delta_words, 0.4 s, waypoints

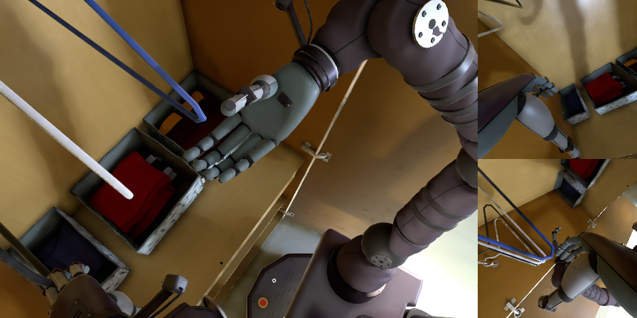R -31 310 170, -60 -39 -70, -45 89 -12, 90, tips 15 -11 139, 21 94 140, 4 94 141, -13 95 136, -27 98 121. L -202 553 8, -8 99 6, 86 10 -49, 114, tips 15 24 137, 21 -109 141, 4 -109 140, -13 -110 136, -28 -111 118. Camera 1993, 0 91 41, 100 0 0

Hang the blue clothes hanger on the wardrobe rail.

R right 56 down 22 near 19 tipaway 0 open 1t500500500i500500500m500500500r500500501l500500500 L right 0 tipaway 0
